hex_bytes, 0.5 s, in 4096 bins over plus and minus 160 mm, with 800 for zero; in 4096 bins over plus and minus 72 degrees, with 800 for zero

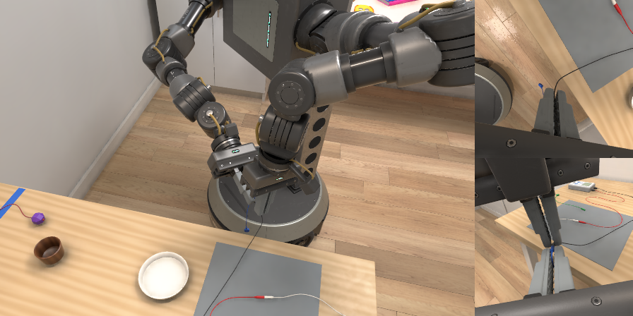R 43 609 479, 43 34 -84, -85 -16 -50, 4. L 63 604 448, -13 99 -11, -85 -17 -50, 4. Camera 682, 1 71 70, 100 -2 0

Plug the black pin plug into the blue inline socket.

8018057FD800800800B9E800800800800800800FFF
